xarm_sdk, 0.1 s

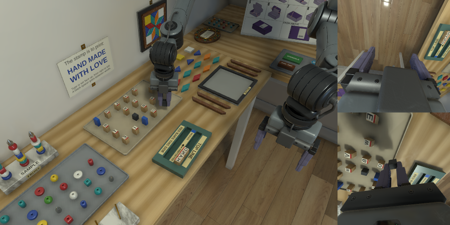R 235 -188 80, 0 0 -100, -54 84 -1, 19. L 330 240 216, 0 0 -100, 0 -100 0, 94. Base. Camera 778 247 725, -56 -43 -71, -60 80 -1
right.set_servo_cartesian([235.2, -187.9, 79.5, -179.7, 0.1, -147.3])
right.set_gripper_position(170)
left.set_servo_cartesian([329.7, 240.1, 215.6, 180.0, 0.0, 0.0])
left.set_gripper_position(850)
base.move(0.0, 0.0, 0.0)

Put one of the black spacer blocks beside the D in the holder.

right.set_servo_cartesian([251.1, -155.7, 81.2, -180.0, 0.1, -120.7])
right.set_gripper_position(98)
left.set_servo_cartesian([329.6, 240.0, 215.6, 180.0, 0.0, 0.0])
base.move(-0.2, -0.1, 0.0)
